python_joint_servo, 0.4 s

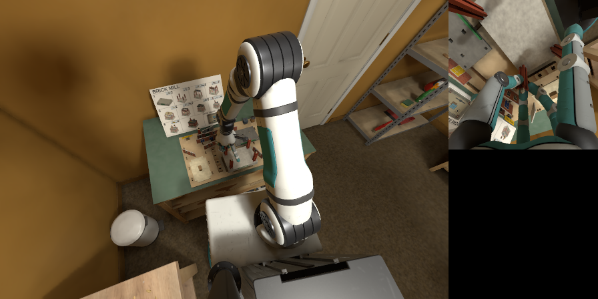R joints -12 35 120 0 25 -90, 490 91 120, 0 0 -100, -20 98 0, 12, tips 0 -13 146, 98 -32 141, 9 12 146, -9 12 146, -95 -30 143. Torso joints 830. Base. Camera 9 177 920, 50 -8 -86, -16 -99 0
arm.servo_j([-0.206, 0.610, 2.100, 0.003, 0.432, -1.572])
arm.gripper.move(0.012)
arm.move_thumb(0.000, -0.013, 0.146)
arm.move_index(0.098, -0.032, 0.141)
arm.move_middle(0.009, 0.012, 0.146)
arm.move_ring(-0.009, 0.012, 0.146)
arm.move_little(-0.095, -0.030, 0.143)
torso.move(0.830)
base.move(0.000, 0.000, 0.000)

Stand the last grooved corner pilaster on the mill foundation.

arm.servo_j([-0.206, 0.610, 2.100, 0.004, 0.433, -1.573])
arm.gripper.move(0.013)
arm.move_thumb(0.000, -0.014, 0.146)
arm.move_index(0.099, -0.032, 0.141)
arm.move_middle(0.009, 0.013, 0.146)
arm.move_ring(-0.009, 0.013, 0.146)
arm.move_little(-0.096, -0.030, 0.143)
